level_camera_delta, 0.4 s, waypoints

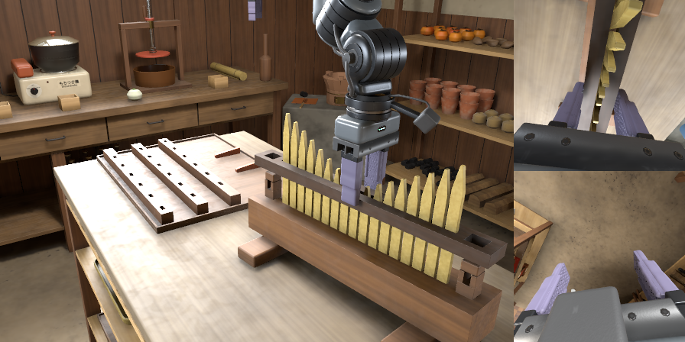R -7 183 2064, 0 100 0, 24 0 97, 94. L 161 321 681, 0 100 1, -77 0 -64, 44. Base. Camera 1376, 0 39 92, 100 1 0

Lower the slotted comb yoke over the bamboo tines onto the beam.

R500500500 L500517499500500500490 B500500500
